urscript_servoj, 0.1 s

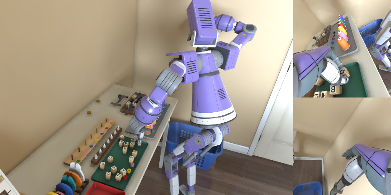R joints 23 114 18 111 102 -64 29, 452 -355 441, 0 0 -100, 100 0 0, 96, tips 15 -12 123, 21 106 124, 4 106 125, -13 107 122. L joints 92 131 -138 109 -18 33 45, 40 440 39, 0 0 -100, -78 62 0, 12, tips 16 -27 124, 15 -64 126, 7 -44 74, -10 -40 66. Torso joints 462. Base. Camera -760 1061 893, 68 -55 -48, -59 -80 8
servoj([0.3997, 1.9962, 0.3077, 1.9313, 1.7841, -1.1143, 0.5082]) # right
rq_move(0) # right
set_thumb([0.015, -0.012, 0.123]) # right
set_index([0.021, 0.106, 0.124]) # right
set_middle([0.004, 0.106, 0.125]) # right
set_ring([-0.013, 0.107, 0.122]) # right
servoj([1.5985, 2.2845, -2.4108, 1.8953, -0.3089, 0.5691, 0.7834]) # left
rq_move(222) # left
set_thumb([0.016, -0.027, 0.124]) # left
set_index([0.015, -0.064, 0.126]) # left
set_middle([0.007, -0.044, 0.074]) # left
set_ring([-0.010, -0.040, 0.066]) # left
set_torso([0.462])
set_base([0.000, 0.000, 0.0000])

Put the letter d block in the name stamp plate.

servoj([1.5975, 2.2848, -2.4098, 1.8962, -0.3088, 0.5689, 0.7837]) # left
rq_move(239) # left
set_thumb([0.015, -0.031, 0.124]) # left
set_index([0.015, -0.058, 0.126]) # left
set_middle([0.006, -0.044, 0.074]) # left
set_ring([-0.010, -0.041, 0.065]) # left
